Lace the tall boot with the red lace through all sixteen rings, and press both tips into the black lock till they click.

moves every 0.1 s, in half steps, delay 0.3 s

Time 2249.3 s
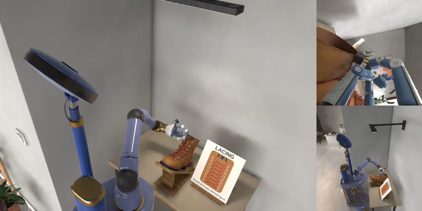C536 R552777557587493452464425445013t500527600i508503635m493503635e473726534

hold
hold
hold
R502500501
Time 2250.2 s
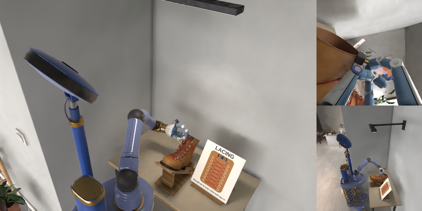C536 R552778557587493452464425445012t500527600i508502634m493502634e473726534

hold
hold
R500500500t500499499
Rt500500499i495500497m506499497
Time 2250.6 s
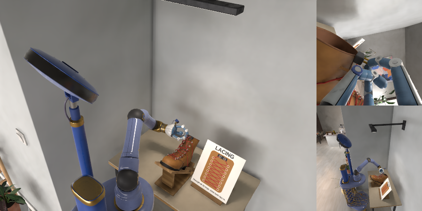C536 R552777557587493452464425445012t500528600i507500634m493500634e473726534

R502502501
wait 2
Rt500499500
Ri504502503m496502503
Ri502501500m498501500
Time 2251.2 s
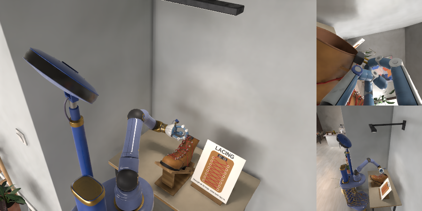C536 R552778557587493452464425445012t500528599i508500634m493501634e473726534

Rt500500499i502503501m498503501
Ri502503501m498503501
Rt500500498i503503502m497503502
Rt500500499i504503502m496502502
Rt500500501i504503503m496503503
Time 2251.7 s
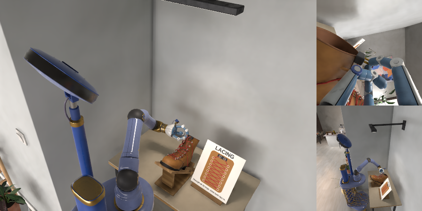C536 R552778557587493452464425445015t500527599i510502635m491503635e473726534

Ri504504503m496504503
Ri504504503m496504503
Rt500500499i504504502m496504502
Rt500499499i504504502m495503502
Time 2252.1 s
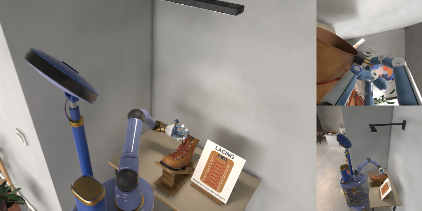C536 R552778557587493452464425445021t500527598i514506638m487506638e473726534

Ri504503502m495503502
Rt500500499i505503502m495503502
Ri505503502m495503502
Ri505503502m495503502
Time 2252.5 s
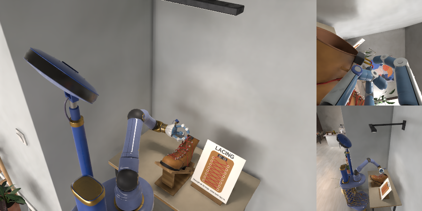C536 R552778557587493452464425445029t500526598i518510640m482510640e473726534

Ri505503502m495503502
Rt500500501i504503502m495503502
Rt500501502i504502502
Rt500501502m497502501
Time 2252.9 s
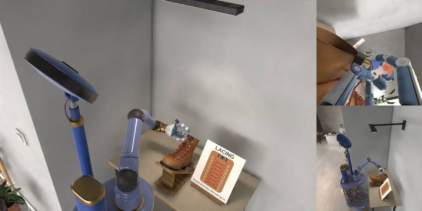C536 R552778557587493452464425445038t500527597i524514643m477513643e473726534

Rt500501502i503501501m497502501
Rt500501503i502501501
Rt500501503i502501501m498501501
Ri502501501
Rt500500501i502501501m499501501
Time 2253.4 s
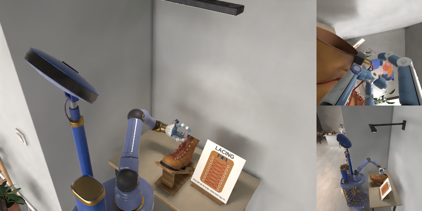C536 R552778557587493452464425445047t500528601i529516645m471516645e473726534

Rt500500499m499501501
R498498499m499501501
R489498504m499501501
R479500508t500500501
R473500512
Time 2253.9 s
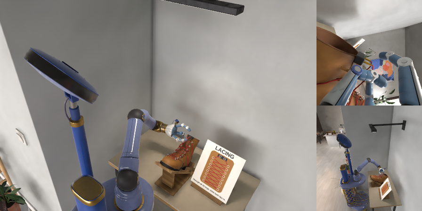C536 R552778557587493452464425445050t500529602i531517646m470517646e473726534

R470498513
R465498515
R458498516t500500499
R458496516
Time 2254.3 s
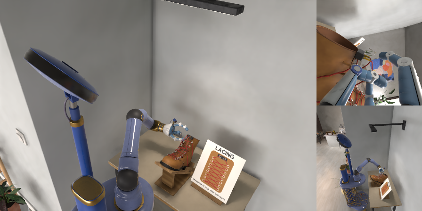C536 R546778559587493452464425445050t500529603i531517646m469518647e471726534

R465496515498500499500
R481498509t500500501
hold
hold
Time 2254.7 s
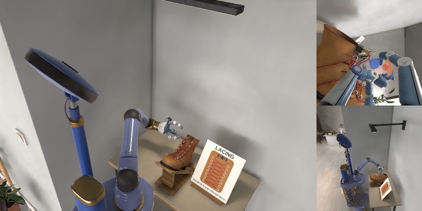C536 R538777563588493452464424445051t500529601i531517646m469518647e467727535

hold
Rt500500499
hold
hold
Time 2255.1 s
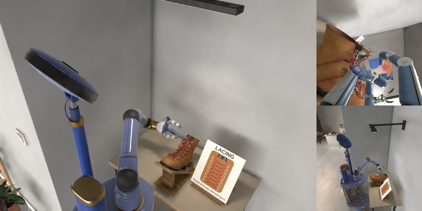C536 R537777563587493452464424446051t500529602i531517646m469518647e467728535

hold
R482492501t500491510i493497493m507496493
R463486503t500465526i497499489m503498489
R452480505t500443530i501501491m499500491
R447480505t500450527i510505502m490505502e464490493
R447480505t500457521i512507509m487507509e453494492
R445478506t500468513i514508508m486508508e449496492
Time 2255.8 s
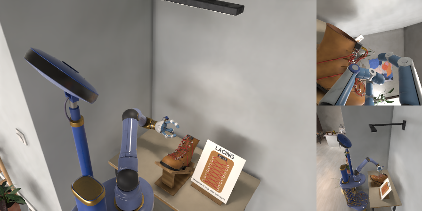C536 R532775564588493452464424446030t500510619i526515639m474515639e464726534

R446478504t500476507i516509505m484509505e451496491
R446478504t500481502i517510502m484510502e449498490
R445480506t500481500i517510500m483510500e452502489
R447480507t500483500i517510500m483510500e455504488
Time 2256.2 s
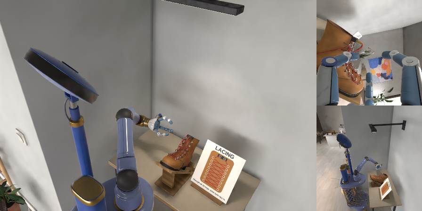C536 R519770565588493452464424446082t500451646i542525646m457524646e454724532

R456482504t500479500i516509500m484509500e458504490
R466486502t500487501i513507500m487507500e472504494
R481492503t500492500
Rt500495499
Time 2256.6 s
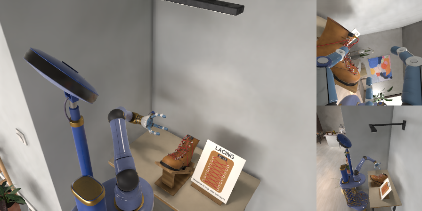C536 R509766566588493452465424446124t500432647i561535647m439535647e444725530

hold
R501500498t500498499
hold
hold
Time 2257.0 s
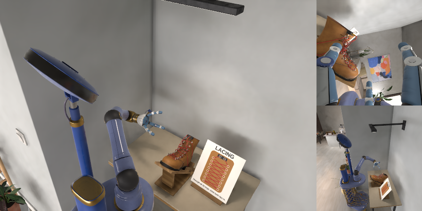C536 R506765566588493452464424446142t500418647i571541647m429541647e442725529

R500500500
hold
hold
hold
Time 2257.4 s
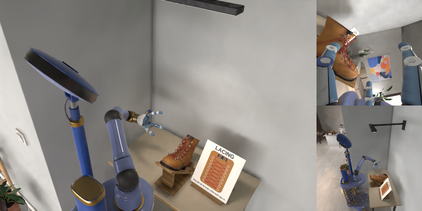C536 R506765566588493452464424446142t500418646i571541647m429541647e442725529

hold
hold
hold
hold
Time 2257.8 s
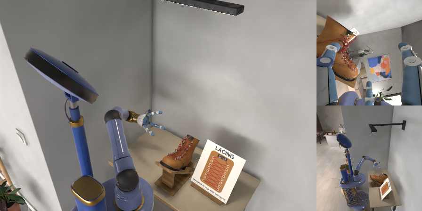C536 R506765566588493452464424446142t500418646i571541647m429541647e442725529

done
